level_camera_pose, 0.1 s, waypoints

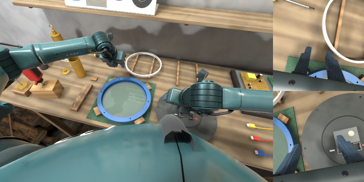R 158 411 259, 1 87 49, 96 13 -24, 75. L -92 440 508, 19 89 43, 96 -8 -25, 30. Base. Head 14 53. Camera 517, 0 80 60, 100 0 0
R540603315501587549596513476075 L477610377519589543596492475030 B500500500 E500500

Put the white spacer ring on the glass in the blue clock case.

R545603312499587549596514476079 L479610383516589544597495474027
